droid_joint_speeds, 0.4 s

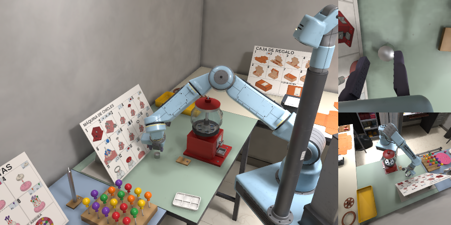R joints -33 58 38 85 -84 76 -69, 461 436 52, 30 -23 -93, -61 -80 0, 41. Torso joints 511. Base. Camera -616 843 918, 80 -33 -50, -38 -92 0

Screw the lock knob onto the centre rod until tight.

[-0.02, 0.09, -0.04, 0.00, -0.04, -0.08, 0.09, 0.43, 0.000, 0.000, 0.000, 0.000]
